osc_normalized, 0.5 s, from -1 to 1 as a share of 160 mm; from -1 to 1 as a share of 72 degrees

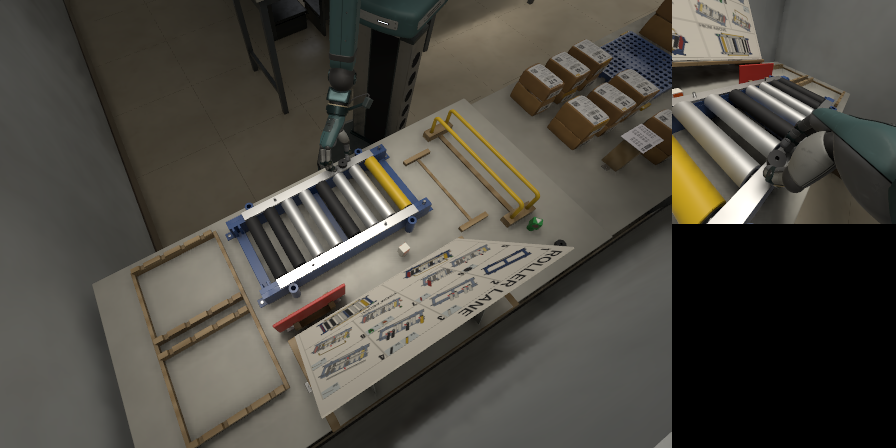R 552 228 85, 8 43 -90, 99 -14 2, 37, tips 20 24 123, 16 76 124, 6 76 126. Base. Camera 1040 591 902, -34 -28 -90, -59 81 -3

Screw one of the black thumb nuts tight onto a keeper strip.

[-0.002, 0.006, 0.012, 0.000, 0.000, 0.000, 0.49, -0.012, 0.058, -0.034, 0.000, 0.000, 0.000, -0.037, 0.007, -0.009, 0.000, 0.000, -0.001]
